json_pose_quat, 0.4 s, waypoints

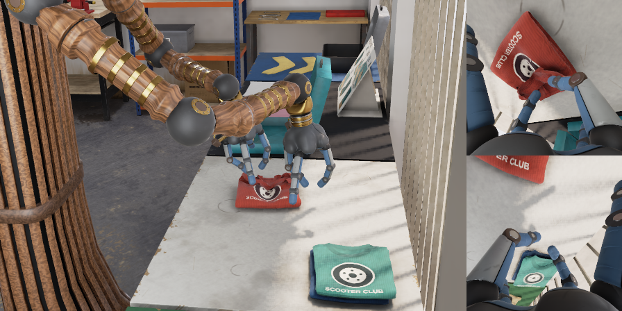R 707 39 144, 17 0 -98, 93 -33 16, 26, tips 0 -23 179, 146 0 158, 0 23 178, -146 0 157. L 514 258 90, 28 3 -96, -95 -10 -28, 28, tips 0 24 178, 146 0 158, 0 -24 179, -146 0 157. Base. Camera 716 -1584 911, -13 91 -39, 99 13 -3
{"right": {"position": [0.707, 0.039, 0.144], "rotation": [0.051, 0.813, 0.575, 0.070], "gripper": 0.026, "thumb": [0.000, -0.023, 0.179], "index": [0.146, 0.000, 0.158], "middle": [0.000, 0.023, 0.178], "ring": [-0.146, 0.000, 0.157]}, "left": {"position": [0.514, 0.258, 0.090], "rotation": [0.104, -0.736, 0.662, -0.095], "gripper": 0.028, "thumb": [0.000, 0.024, 0.178], "index": [0.146, 0.000, 0.158], "middle": [0.000, -0.024, 0.179], "ring": [-0.146, 0.000, 0.157]}, "base": [0.000, 0.000, 0.000]}

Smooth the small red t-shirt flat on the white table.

{"right": {"gripper": 0.027, "index": [0.145, 0.000, 0.158]}, "left": {"position": [0.498, 0.246, 0.083], "rotation": [0.136, -0.857, 0.484, -0.112], "thumb": [0.000, 0.024, 0.179], "index": [0.146, 0.000, 0.157], "ring": [-0.147, 0.000, 0.157]}}
